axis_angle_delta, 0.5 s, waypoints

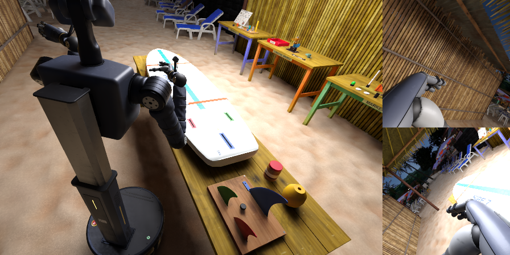R 492 -70 451, 15 98 -10, 99 -15 -1, 96, tips 15 -12 123, 21 106 124, 4 106 125, -13 107 122, -28 104 102. L 429 482 593, 80 58 -16, 48 -78 -40, 96, tips 15 12 123, 21 -106 124, 4 -106 125, -13 -107 122, -28 -104 102. Base. Camera -517 -462 895, 76 11 -64, 21 -97 9

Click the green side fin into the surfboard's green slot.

right position: -0.4 0.0 0.2; rotation: -0.01 -0.97 -0.24 0.2
left position: -0.5 0.0 0.2; rotation: 0.00 -0.99 -0.17 0.2
base: 0.9 0.0 -1.3
